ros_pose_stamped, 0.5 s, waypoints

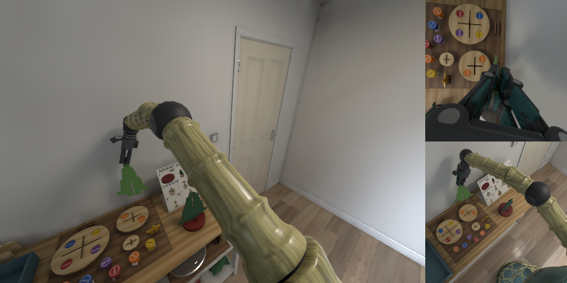R 997 69 396, 5 35 -94, 99 -12 0, 5. Camera 132 -44 828, 81 -43 -40, -47 -88 0
pose: {position: {x: 0.9970, y: 0.0688, z: 0.3956}, orientation: {x: -0.735, y: -0.654, z: -0.135, w: 0.117}}
gripper: {position: 0.0055}

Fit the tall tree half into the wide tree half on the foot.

pose: {position: {x: 0.9277, y: -0.0093, z: 0.4895}, orientation: {x: -0.878, y: -0.444, z: -0.159, w: 0.082}}
gripper: {position: 0.0000}
